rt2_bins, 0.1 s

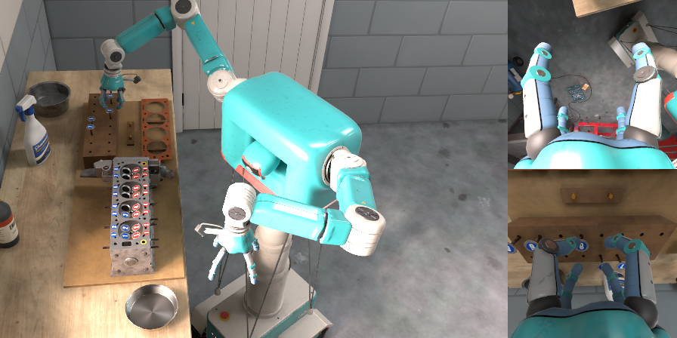R 264 -652 164, 10 -3 -99, 97 21 9, 48, tips 0 -31 123, 31 0 123, 0 31 123, -31 0 123. L 459 277 311, 0 0 -100, 0 -100 0, 126, tips 0 73 123, 73 0 123, 0 -73 123, -73 0 123. Base. Camera 1070 911 1441, -52 -52 -68, -75 66 8

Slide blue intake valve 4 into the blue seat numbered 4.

0 117 108 127 128 130 128 157 128 128 128 128 128 128 128 128 128 128 128 128 128 128 128 128 128 128 0 128 128 128 128 128 128 128 128 128 128 128 128 128 128 128
